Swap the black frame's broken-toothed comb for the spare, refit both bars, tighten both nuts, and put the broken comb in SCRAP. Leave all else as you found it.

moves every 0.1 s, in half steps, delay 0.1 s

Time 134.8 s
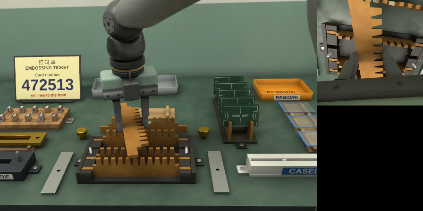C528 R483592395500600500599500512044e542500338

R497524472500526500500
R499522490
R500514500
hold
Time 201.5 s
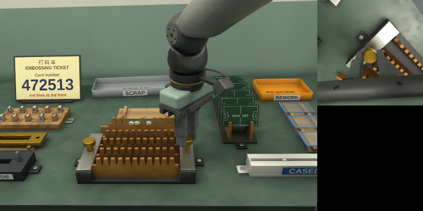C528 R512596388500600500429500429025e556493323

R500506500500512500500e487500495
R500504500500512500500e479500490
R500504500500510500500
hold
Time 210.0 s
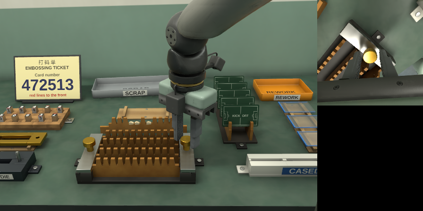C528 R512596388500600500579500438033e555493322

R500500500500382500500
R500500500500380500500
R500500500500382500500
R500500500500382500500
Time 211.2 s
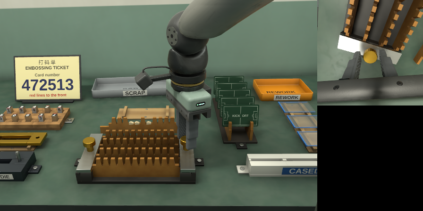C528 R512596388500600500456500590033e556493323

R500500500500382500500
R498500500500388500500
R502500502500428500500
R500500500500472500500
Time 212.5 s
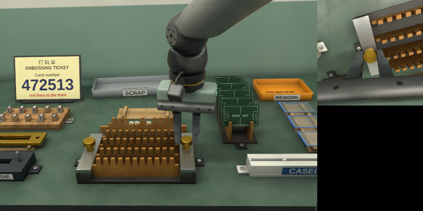C528 R512596388500600500403500523024e556493323

R500500500500614500500
R500500500500618500500
R500500500500618500500
R500500500500618500500
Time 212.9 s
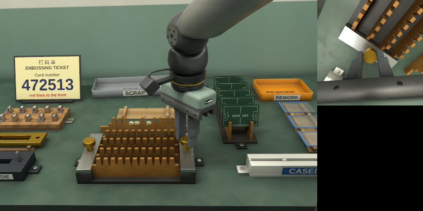C528 R512596388500600500448500585024e556493323

R500500500500618500500
R500500500500618500500
R500500500500618500500
R500500500500618500500
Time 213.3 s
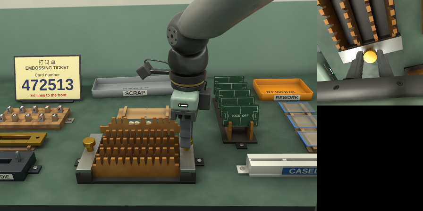C528 R512596388500600500534500594024e555493322

R500500500500618500500
R500500500500618500500
R500500500500618500500
R500500500500618500500
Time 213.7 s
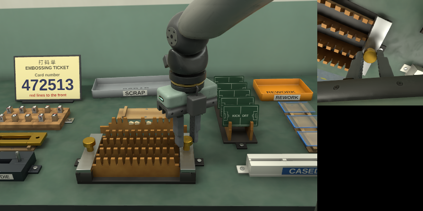C528 R512596388500600500595500533024e555493322

R500500500500618500500
R500500500500620500500
R500500500500620500500
R500500500500618500500
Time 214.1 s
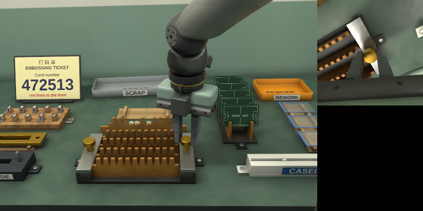C528 R512596388500600500584500446024e555493322

R500500500500618500500
R500500500500618500500
R500500500500618500500
R500500500500618500500
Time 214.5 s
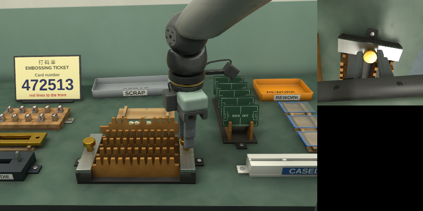C528 R512596388500600500511500401024e554493322

R500500500500618500500e491500495
R500500500500614500500
R500500500500574500500
hold
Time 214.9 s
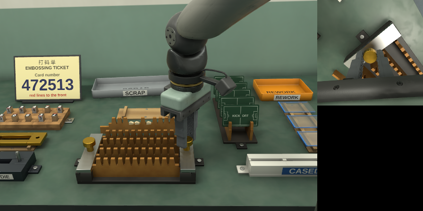C528 R512596388500600500430500429024e553494321

R500500500500504500500
hold
R500500500500500500510
R500500500500500500509
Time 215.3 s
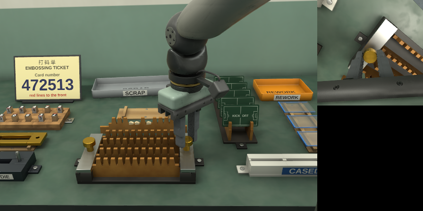C528 R512596388500600500422500437024e553494321

R500500500500494500500
R500500500500456500500
R500500500500410500500
R500500500500386500500
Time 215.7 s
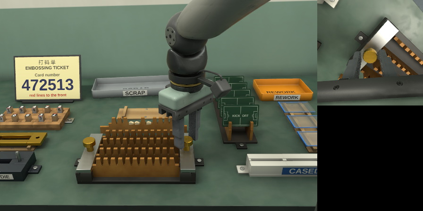C528 R512596388500600500432500427033e553494321

R500500500500382500500
R500500500500382500500
R500500500500382500500
R500500500498382500500
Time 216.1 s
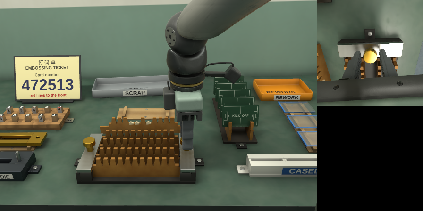C528 R512596388501600500512500401033e554493322

R502500500498382500500
R500500500500382500500
R500500500500382500500
R500500500500382500500
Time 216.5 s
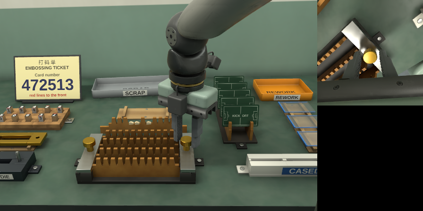C528 R512596388500600500585500448033e554493322

R500500500500382500500
R500500500500382500500
R500500500500382500500
R500500500500382500500
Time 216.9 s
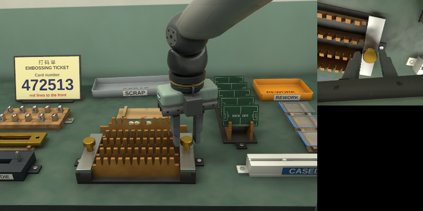C528 R512596388500600500594500534033e555493322

R500500500500382500500
R500500500500382500500
R500500500500382500500
R500500500500382500500
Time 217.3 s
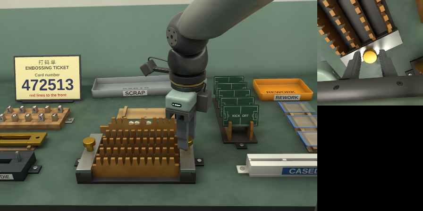C528 R512596388500600500532500595033e556493322

R500500500500382500500
R500500500500382500500
R500500500500382500500
R500500500500382500500
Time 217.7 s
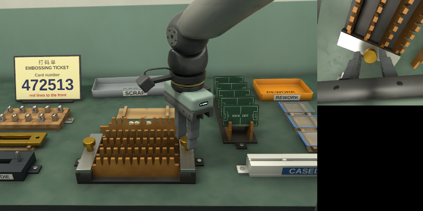C528 R512596388500600500446500584033e556493323

R500500500500388500500
R500500500500426500500
R500500500500472500500
hold
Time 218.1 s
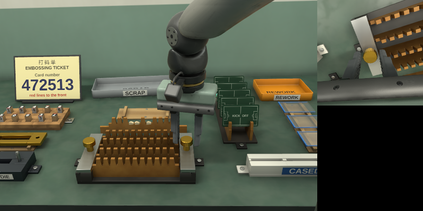C528 R512596388500600500403500524033e556493323

hold
R500500500500500500467
hold
hold
hold
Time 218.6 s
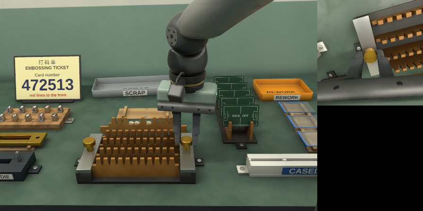C528 R512596388500600500402500522025e556493323

R500500500500524500500
R500500500500570500500
R500500500500604500500
R500500500500616500500
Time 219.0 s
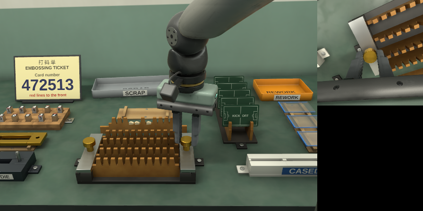C528 R512596388500600500411500545025e556493323

R500500500500620500500
R500500500500620500500
R500500500500618500500e491500495
R500500500500618500500
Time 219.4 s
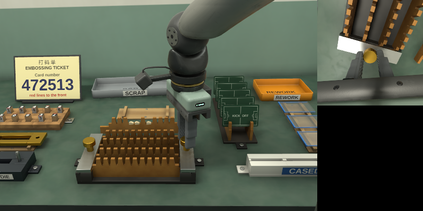C528 R512596388500600500479500598025e556493323

R500500500500618500500
R500500500500618500500
R500500500500618500500
R500500500500618500500
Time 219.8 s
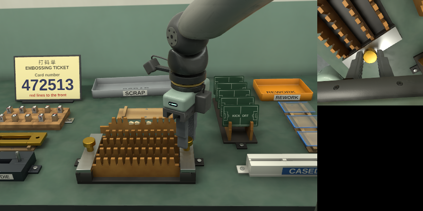C528 R512596388500600500563500578025e555493322

R500500500500618500500
R500500500500618500500
R500500500500618500500
R500500500500618500500
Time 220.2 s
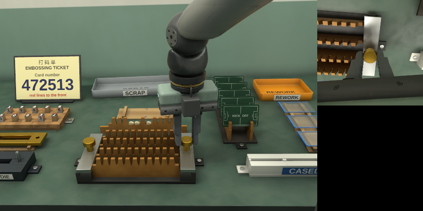C528 R512596388500600500600500499025e555493322

R500500500500618500500
R500500500500618500500
R500500500500618500500
R500500500500620500500
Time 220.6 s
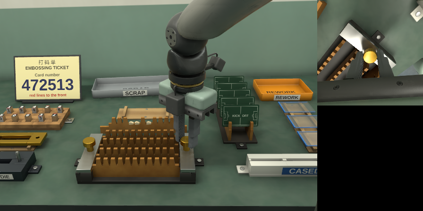C528 R512596388500600500562500422025e554493322

R500500500500620500500
R500500500500618500500
R500500500500618500500
R500500500500618500500
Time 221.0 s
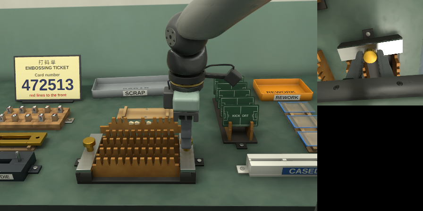C528 R512596388500600500477500403025e554493322

R500500500500596500500
R500500500500550500500
hold
hold
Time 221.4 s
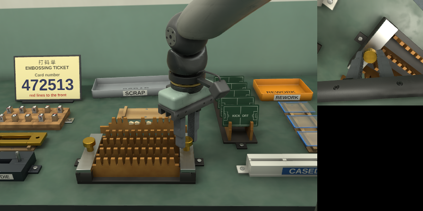C528 R512597388500600500422500437025e553493322

R500500500500500500510
R500500500500500500508
hold
hold
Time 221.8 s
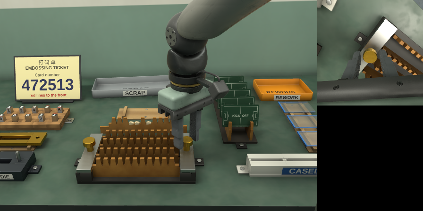C528 R512597388500600500422500438033e553493322

R500500500500494500500
R500500500500458500500
R500500500500414500500
R500500500500394500500
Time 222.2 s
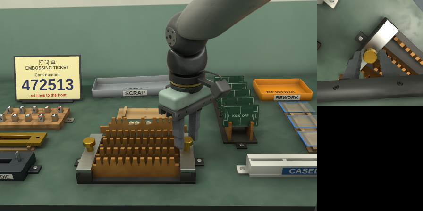C528 R512597388500600500431500428033e553493322

R500500500500390500500
R500500500500390500500
R500500500500390500500
R500500500500390500500
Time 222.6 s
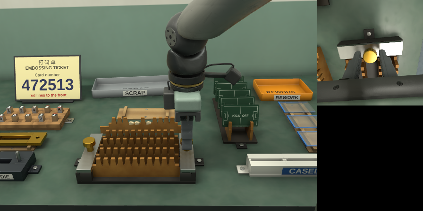C528 R512597388500600500505500400033e554493322

R500500500500390500500
R500500500500390500500
R502500500500388500500
R500500500500388500500
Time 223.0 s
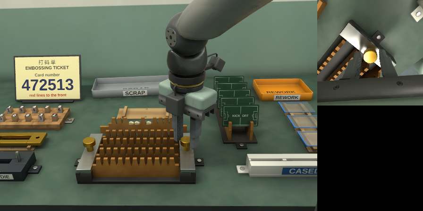C528 R512597388500600500578500437033e555493322

R500500500500390500500
R500500500500390500500
R500500500500390498500e494500499
R498500500500390498500
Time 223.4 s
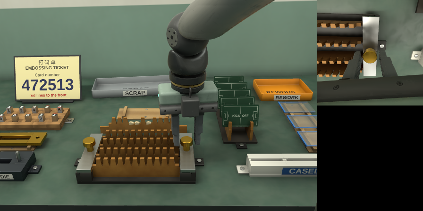C528 R512597388500600501599500516033e555493322

R498500500500390500500
R502500502500390500500
R500500500500390500500
R500500500500390500500
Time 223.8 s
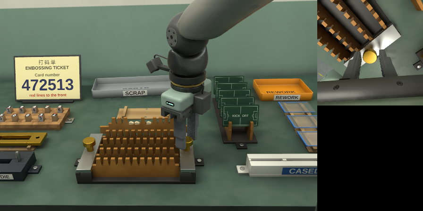C528 R512597388500600500554500584033e555493322

R500500500500390500500
R500500500500390500500
R500500500500394500500
R500500500500430500500
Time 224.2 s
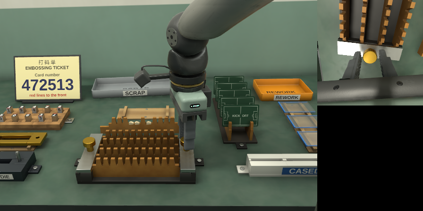C528 R512597388500600500474500597033e555493323

hold
R500500500500496500500
hold
hold
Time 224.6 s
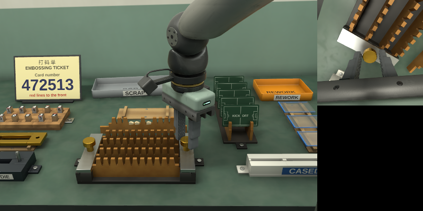C528 R512597388500600500445500584033e556493323

R500500498500500500467
hold
R500500500
hold
R500500500500506500500
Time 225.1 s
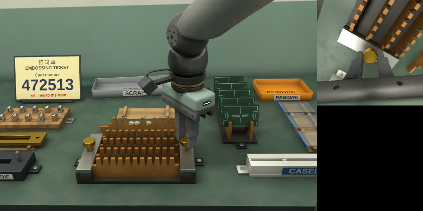C528 R512597388500600500445500584024e556493323

R500500500500542500500
R500500500500586500500
R500500500500606500500
R500500500500610500500
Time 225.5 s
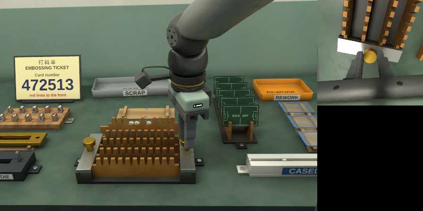C528 R512597388500600500485500599024e556493323

R500500500500610500500
R500500500500610500500
R500500500500612500500
R500500500500612500500
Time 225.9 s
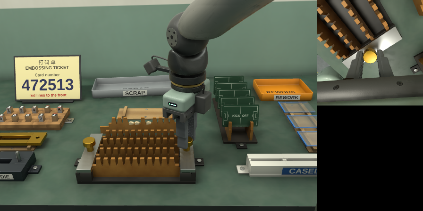C528 R512597388500600500564500577024e555493322

R500500500500610500500
R500500500500610500500
R500500500500610500500
R500500500500610500500
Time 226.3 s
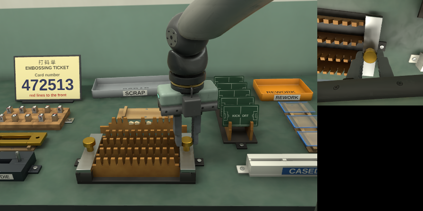C528 R512597388500600500600500504024e555493322

R500500500500610500500
R500500500500610500500
R500500500500610500500
R500500500500612500500
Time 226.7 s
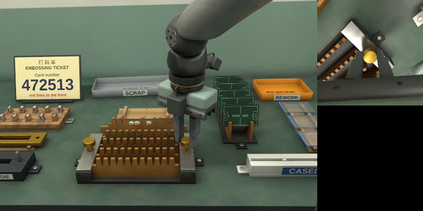C528 R512597388500600500570500429024e555493322

R500500500500612500500
R500500500500610500500
R500500500500610500500e491500495
R500500500500610500500
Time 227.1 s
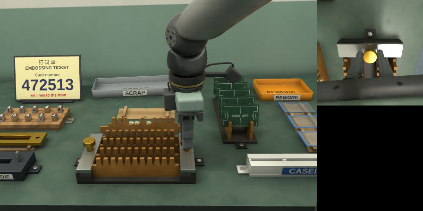C528 R512597388500600500494500400024e554493322

R500500500500612500500
R502500500500608500500
R500500500500572500500
R500500500500528500500
